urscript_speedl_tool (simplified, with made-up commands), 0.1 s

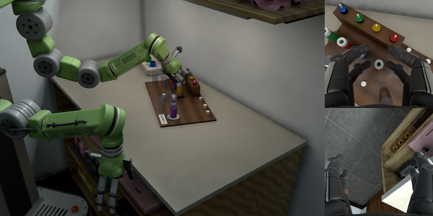R -143 716 724, 0 100 0, 28 0 96, 126, tips 18 -74 147, 18 74 147, -18 74 147, -18 -74 147. L 80 661 1385, 45 80 40, 66 0 -75, 32, tips 18 24 147, 18 -24 147, -18 -24 146, -18 24 147. Base. Camera 1556, 0 51 86, 100 1 0

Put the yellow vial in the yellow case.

right: speedl(in_tool([0.000, 0.000, 0.000, 0.00, 0.00, 0.00]), a=5)
right: rq_move(0)
right: set_thumb([0.000, 0.000, 0.000])
right: set_index([0.000, 0.000, 0.000])
right: set_middle([0.000, 0.000, 0.000])
right: set_ring([0.000, 0.000, 0.000])
left: speedl(in_tool([-0.025, 0.003, 0.032, 0.00, 0.00, 0.00]), a=5)
left: rq_move(191)
left: set_thumb([0.000, 0.000, 0.000])
left: set_index([0.000, 0.000, 0.000])
left: set_middle([0.000, 0.000, 0.000])
left: set_ring([0.000, 0.000, 0.000])
set_base([0.000, 0.000, 0.00])
